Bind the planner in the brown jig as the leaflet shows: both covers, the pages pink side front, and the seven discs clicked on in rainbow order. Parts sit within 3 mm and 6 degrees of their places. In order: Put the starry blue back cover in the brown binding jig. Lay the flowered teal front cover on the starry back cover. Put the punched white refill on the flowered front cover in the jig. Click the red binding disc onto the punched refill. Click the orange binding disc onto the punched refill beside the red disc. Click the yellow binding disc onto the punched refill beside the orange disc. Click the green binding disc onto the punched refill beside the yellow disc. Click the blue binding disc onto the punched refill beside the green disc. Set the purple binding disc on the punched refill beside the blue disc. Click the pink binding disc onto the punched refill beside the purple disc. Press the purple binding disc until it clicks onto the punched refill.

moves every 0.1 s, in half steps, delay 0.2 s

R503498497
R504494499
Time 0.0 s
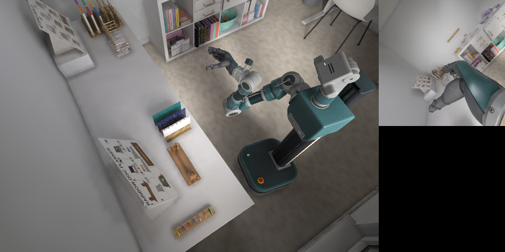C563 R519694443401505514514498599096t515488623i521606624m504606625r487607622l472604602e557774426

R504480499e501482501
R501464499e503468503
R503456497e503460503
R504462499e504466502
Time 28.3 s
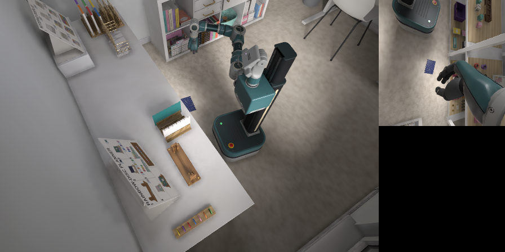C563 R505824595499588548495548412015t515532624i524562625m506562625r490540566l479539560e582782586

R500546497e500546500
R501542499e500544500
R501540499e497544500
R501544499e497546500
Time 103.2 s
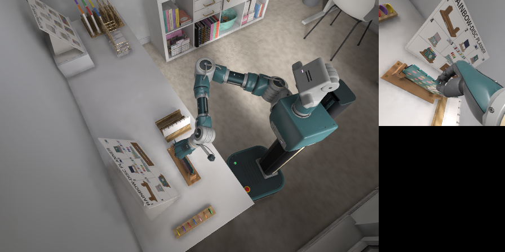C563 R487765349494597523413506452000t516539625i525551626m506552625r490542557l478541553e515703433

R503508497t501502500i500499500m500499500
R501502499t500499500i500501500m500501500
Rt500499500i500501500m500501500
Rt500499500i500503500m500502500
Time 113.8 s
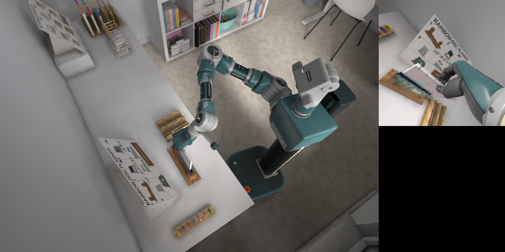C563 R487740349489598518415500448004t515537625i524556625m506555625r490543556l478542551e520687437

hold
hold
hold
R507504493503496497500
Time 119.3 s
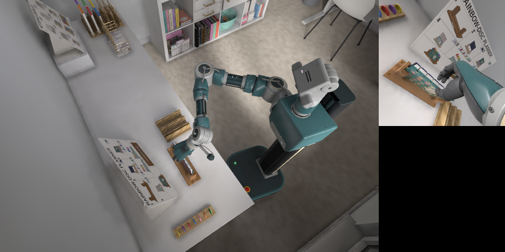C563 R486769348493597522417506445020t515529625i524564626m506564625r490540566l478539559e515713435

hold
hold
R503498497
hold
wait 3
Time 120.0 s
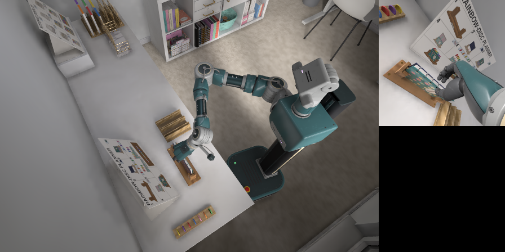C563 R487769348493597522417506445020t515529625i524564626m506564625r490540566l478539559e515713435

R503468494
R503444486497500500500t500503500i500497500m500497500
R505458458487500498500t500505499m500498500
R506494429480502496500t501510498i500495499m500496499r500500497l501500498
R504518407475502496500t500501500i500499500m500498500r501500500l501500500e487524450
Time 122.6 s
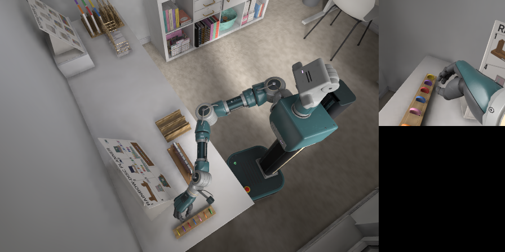C563 R489785278502589455413479455013t515533625i524561626m506561625r490540566l479539559e518742394

R515534478
R506534489t500503500i500496500m500498500
R501524499t500506500i500494500m500495500
R503510500i500494500
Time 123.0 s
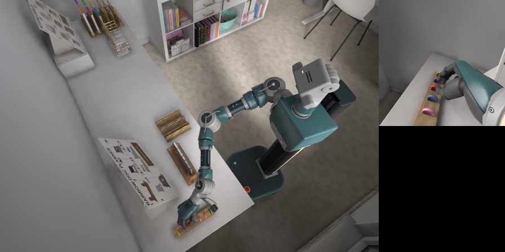C563 R494793271502589455413480455013t515533625i524561626m506561625r490540566l479539559e522746387

Rt500502500i500494500m500495500
R501502499t500500499i500498499m500495500
Rm500495500
Rt500509498i499495499m500499499r500500499
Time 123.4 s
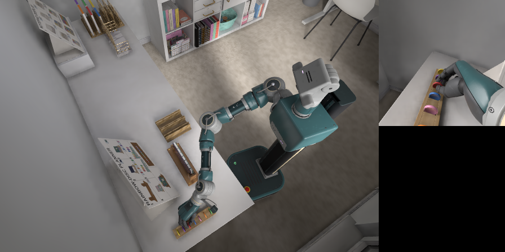C563 R494797271502589455413479455004t515537625i524556626m506556625r490540566l479539559e523748386

R503496500t501516495i498492498m499497497r500500497l500500498
R503472503501498501500t502520493i498489496m499494496e488480505
R501446510500492503500m499493496r500500497l501500497e478464517
R503442530501478507500r500500497e470456544
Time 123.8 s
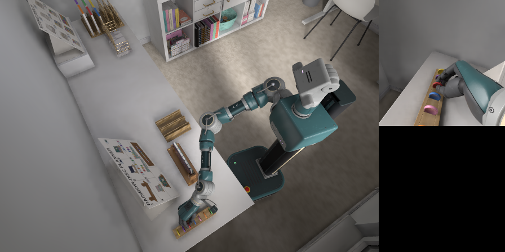C563 R494797270502589455413480455001t515538624i524554626m506554625r490540565l479539559e523748386

R505452553504462513500i497492497m500492496r500500497l501501498
R506458568505454517500r500500497l500500498
R505460574506448519500
R505462574508446517500r500501497l500500498e473402571
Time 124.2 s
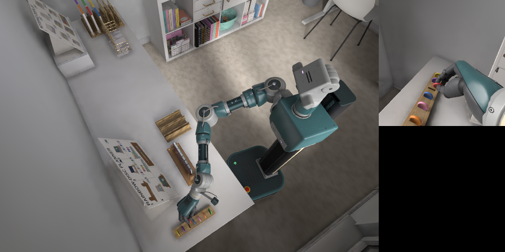C563 R494786277504590456422475442000t514538624i524552626m506554625r490540561l479540556e517740395

R506464571506446516500e481382559
R506468560505456514500e490392539
R504472548502466511500r500501498l500501498
R504478540504470510500e501478537
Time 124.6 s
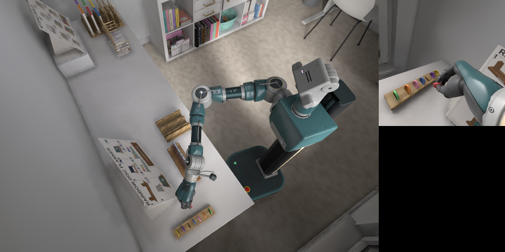C563 R495778292507592462454469417000t515538624i524553626m507554625r490541558l479540553e512721411

R504474543504466513500e505540553
R510470558505456514500r499502499l500501499e509566563
R507462570505448517500e512548560
R507460572505446517500
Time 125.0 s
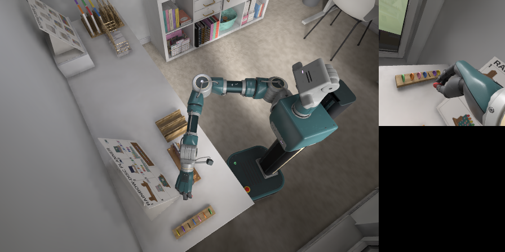C563 R495773302507594466478468408000t515538624i524553626m507554625r490541556l478541551e512715420

R508458571505446517500
R508460571506446519500
R506464568506448519500
R504470564506452516500
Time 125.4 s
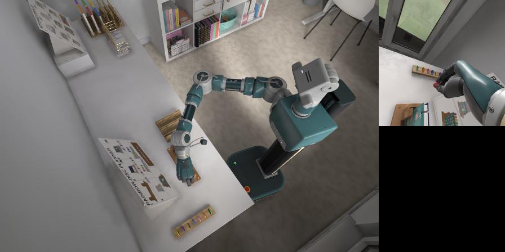C563 R496764318506596471518471406000t515538624i524553626m507554625r490543556l478542551e514721431

R504488551505464512500
R503514527504478507500
R501526510503490503500e499504496
R501518501e499502496
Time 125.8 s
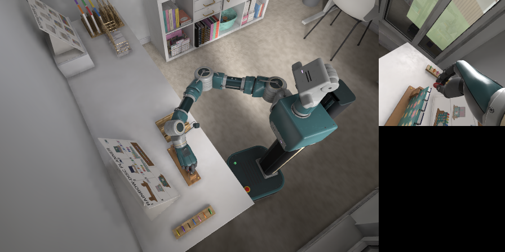C563 R497758331503597475549477416000t515538624i524553626m507554625r490543556l478542551e515721435

hold
hold
hold
Rt504518494
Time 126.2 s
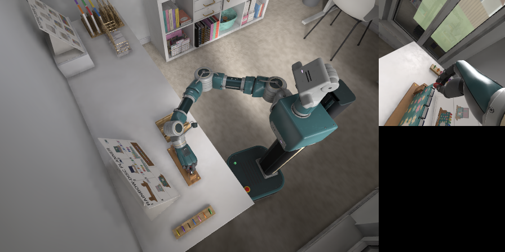C563 R497762333503597476555479419000t515538624i524553626m507554625r490543556l478542551e515722435

hold
hold
hold
R500502497510506493500
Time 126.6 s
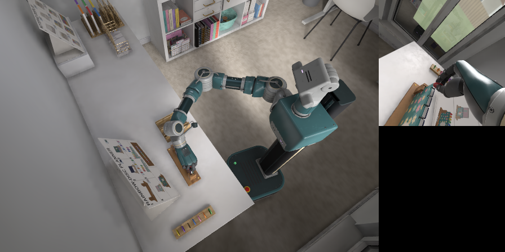C563 R497762333503597476555479419000t515539625i524553626m507554625r490543556l478542551e515722435

R497506494522510485500
R498506491525512483500
R499506493523512484500
R500508497515508489500
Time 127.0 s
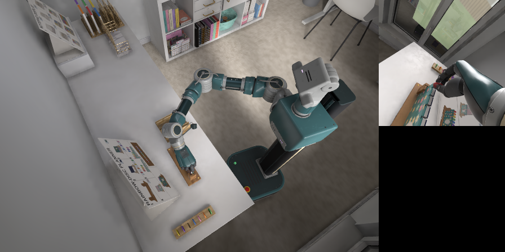C563 R496763333509599486550483415000t515539625i524553626m507554625r490543556l478542551e514720432

R501512499
R503510500
R503506500
hold
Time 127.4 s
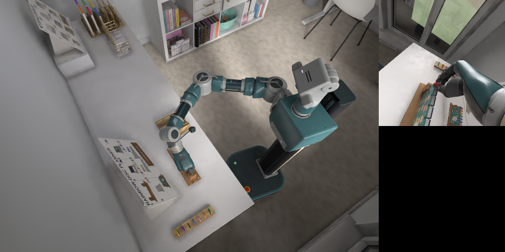C563 R496766333515599494545487411000t515539625i524553626m507554625r490543556l478542551e513719427

hold
hold
R501504499t504523490i497489495m498489494
R501510499t504524489i497488495
R503514497
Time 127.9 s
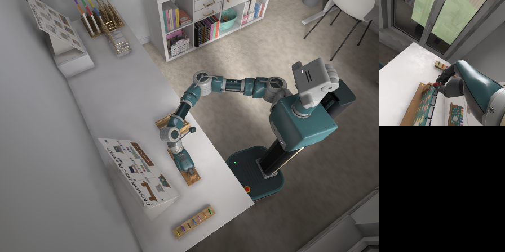C563 R496766333515599494545487412000t515539625i524553626m507554625r490543556l478542551e513720428

R503520500
R504522502
R503524503
hold
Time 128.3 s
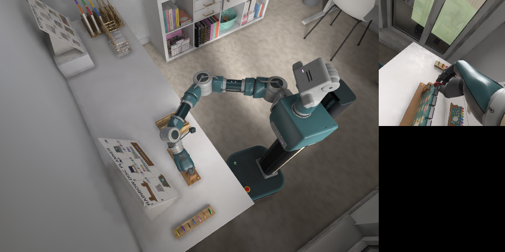C563 R496767333515599493545487412000t515540624i524554626m505554624r490543556l478542551e513721427

R501524501t503523490i497486494m501490495
hold
hold
R503510500t502521491
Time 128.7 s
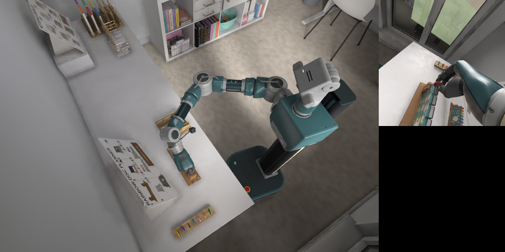C563 R496767333515599493545487412000t516540624i525554626m506555625r490543556l478542551e513721427

R503498500t502520492i496487495m499490495e497488497
R501492499t502519493i496488496m499491496e497486497
R504488499t502518493e499494499
R506488500
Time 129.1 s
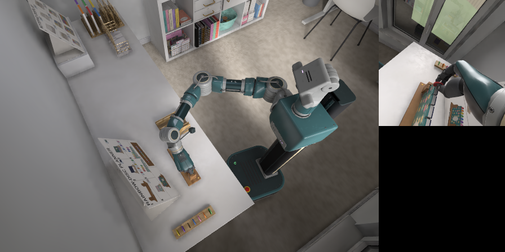C563 R496767333515599494545488412000t516540624i525554626m507555625r490543556l478542551e513720427

R504492499t502518493i497489495
hold
Rt502517493i497490496m499492496
hold
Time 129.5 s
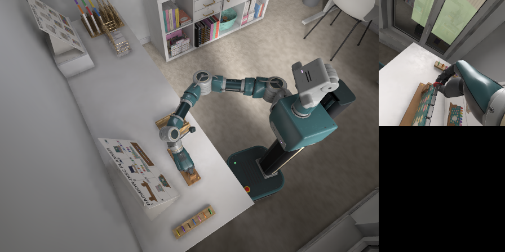C563 R496765333515599494545487412000t516540624i525554626m507555625r490543556l478542551e513719427

hold
R504502499
R504506499t501513495i498492497m499494497
R503508500t500504499i499497499m500498499
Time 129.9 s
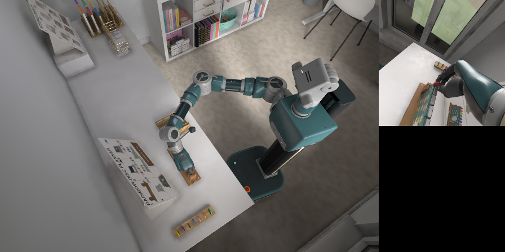C563 R496765333515599494545487412000t516540624i525554626m507555625r490543556l478542551e513719427

R501506499t500499500i500501500m500501500
Rt500499500i500502500m500501500
Rt500499500i500502500m500502500
Rt500498500i500502500m500502500
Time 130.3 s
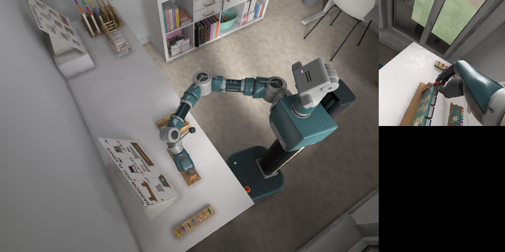C563 R496767333515599494545487412003t515538624i525555626m506556626r490543556l478542551e513720427

R503500500t500496500i500504500m500504500
Rm500502500
Rt500499500i499504500r500498504l500499503
R503498500496498504500i499501499r500499504
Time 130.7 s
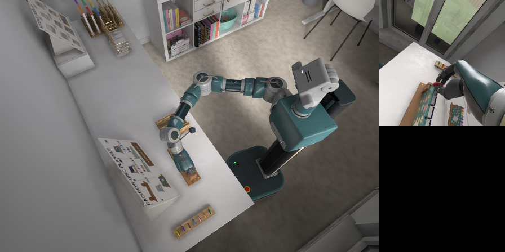C563 R496767333515599494545487412009t515535624i525559626m506560625r490543556l478542551e513720427

R506494500485492511500r500498507l501498506
R508492503478490517500r500500504l501499504
R507492505475490520500t500499500r500501503l500500503
R506496503481492515500t500505500i500495500m500495500r500499504l501500503
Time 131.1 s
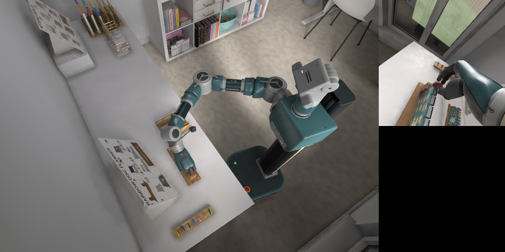C563 R496766333510599487549484414011t515534624i524560625m506560625r490541562l478540556e514721429

R503500500
R503502497499498501500t500505500i500495500m500494500
Rm500494500
Rt500506498i499497499m500497498r500500499
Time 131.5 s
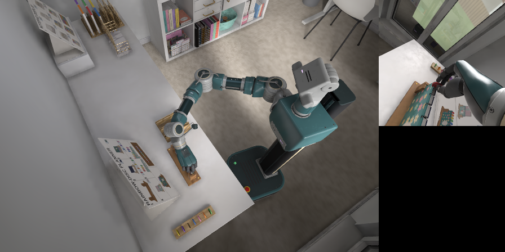C563 R496765333502597477554479418003t515538625i524556626m506556626r490540566l479539559e515723435

Rt501513495i498495497m499495496r500500497l500500498
R501502499t502518493i498493497m499493495
R501496499r500500497l501500497
R504488499i499492497r500500497
R504482499r500500497l501501498
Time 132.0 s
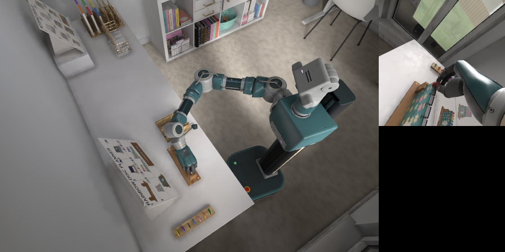C563 R496766333502597477554479419000t515540624i523555625m506554625r490540564l479539558e515724435

R503480497i498492497r500500497l500500498
R503484497
R501490499r500501497l500500498
R503494500
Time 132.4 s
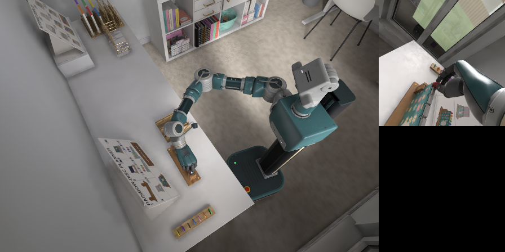C563 R496763333502597477554479419000t515540624i524555625m506554625r490540561l479540555e515722435

hold
Rr500501498l500501498
hold
hold
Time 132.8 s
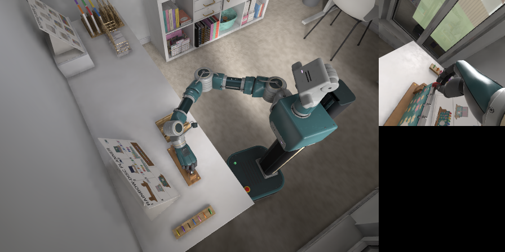C563 R496762333502597477554479419000t515540624i523555625m506554625r490541558l478540552e515722435

R504500499500508503500r500501499l500501499e504494513
R504504499500518506500
R504504499501522507500
R504506499503522506500
R503508497501514504500
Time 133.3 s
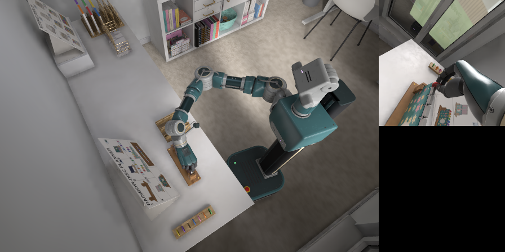C563 R496762333499597477549480415000t515540624i523555625m506554625r490542556l478542551e516721437

R503512497
R501510499
R501506499
R504502499
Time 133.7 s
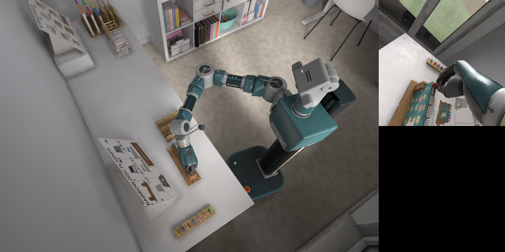C563 R496764333494597478541483411000t515539624i523554625m506555625r490542556l478542551e516720439

hold
hold
hold
R501504499505500493500t503521491i499492497m499489495r499501500
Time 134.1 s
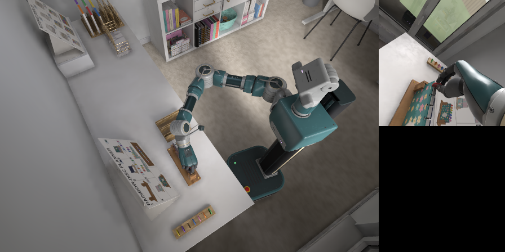C563 R496765333494597478541483411000t515539624i523554625m506555625r490542556l478542551e517721439

R499508499508500488500t503523490i498491496m499488494
R499512499506500492500e495500486
R503518500e499502496
R504520502501500499500
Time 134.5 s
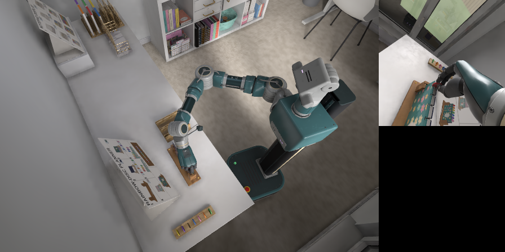C563 R496766333498598481541483410000t514540624i524554625m506555625r490543556l478542551e516721437

R503522503
hold
R503522500
Rt505520491m498486492
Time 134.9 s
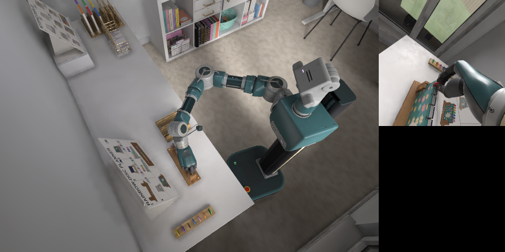C563 R496766333500598481540483410000t513541623i523555625m507556625r489543556l478542551e516721437

Rt504521491i498489496m498487494
R506518500t504520492
R504508499t505518493i499490497m501488495
R503496497t505517493i499491496
R502490496t504516494m500489495
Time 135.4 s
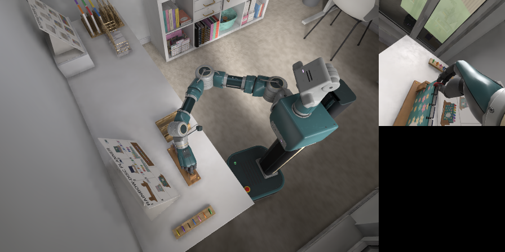C563 R496766333500598481540483410000t512542623i523555625m504556626r489543556l478542551e516721437

R503486497i498492497
Rt503516494
Rt503516494
R503496500m500490495
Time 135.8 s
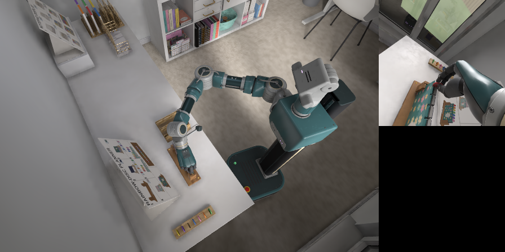C563 R496765333500598482540483410000t513541623i524555625m506556626r489543556l478542551e516720437

hold
Ri498493497
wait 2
R503502497
R503508497t503512496i499495498m499493497
R504510499t501504499i500498499m500497499
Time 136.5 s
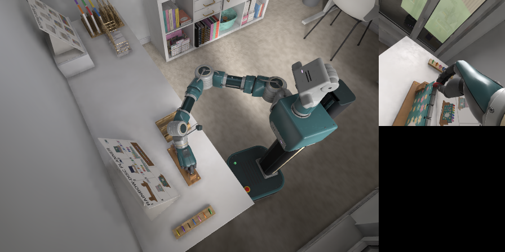C563 R496764333500598482540483410000t513541624i523555625m507556626r489543556l478542551e516720437

R503506500t500499500i500501500m500501500
Rt500499500i500501500m500501500
R501502499t500498500i500502500m500502500
Rt500498500i500502500m500502500
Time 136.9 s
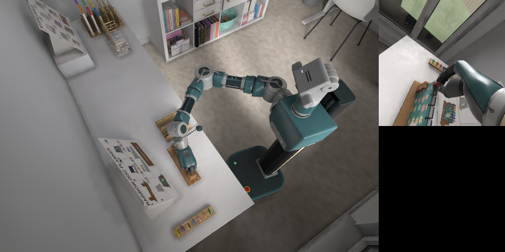C563 R496766333500598482540483410003t513539624i523556625m507558627r489543556l478542551e516721437

Rt500498500i500502500
R504496499t501498500m500502499r500499502l500499501
R504476496500504500500t501497500i500502500r500498504l500499504
R506460489499510499500t501497500m499501499r500499503l501498506e499478501
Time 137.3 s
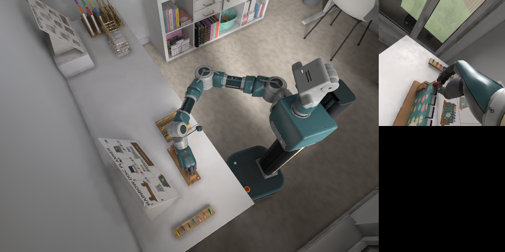C563 R496766333500598482540483410007t513537624i523558625m507560627r489543556l478542551e516721437

R511472471496524493500r500499506l501500504e497478497
R517496454493540487500l500500502
R519510444492550483500t501499500i501501500r500499505l500500502
R519514441492552483500r500500502
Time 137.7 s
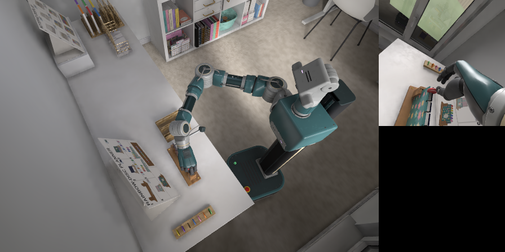C563 R497761330501598480532481407012t514534624i523560625m506561625r490541561l478540556e515717437

R519516444491550484500r500500502
R519518447491548484500l501500501
R519522453492544486500
R519524453493540487500
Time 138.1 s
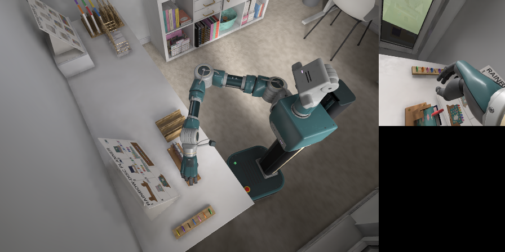C563 R501764317506596473489474404013t515533624i524561625m506561625r490540566l478540558e514714434

R520528451493542487500l500499501
R521536448492546486500e501612466
R518540443489552485500
R518548443489556483500
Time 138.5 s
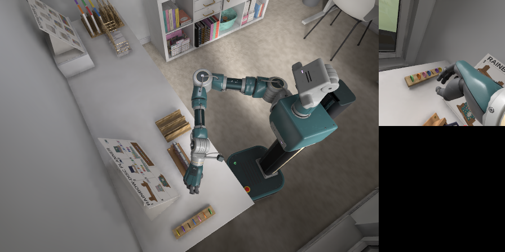C563 R504769308507594468462473412013t515533624i524561625m506561625r490540566l479540559e513714426

R521548440489554483500
R519550444491550484500
R516550453492544488500
R513550469495530491500
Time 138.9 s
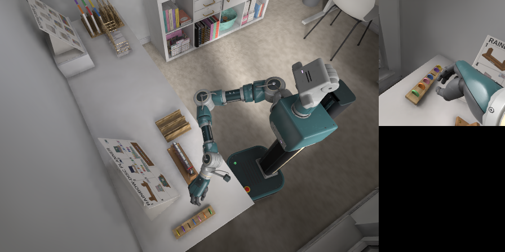C563 R509780293506591458425476438013t515533624i524561625m506561625r490540566l478539559e516740414

R506546483499516496500e518534475
R503530494500508500500e509514489
R503512497
R501502499500500500500
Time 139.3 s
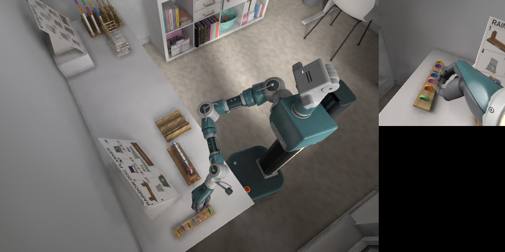C563 R510790288503589455414479454013t515533624i524561625m506561625r490540566l478539559e521752405

hold
hold
R503500500
Re510520502
Re527548500
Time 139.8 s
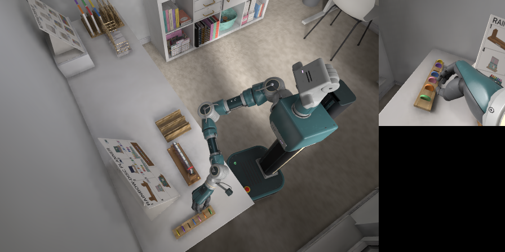C563 R510790287502589455413479455013t515533624i524561625m506561625r490540566l478539559e521753404

R503500497e541566497
R503498497e548568494
Re553566489
Re557562485
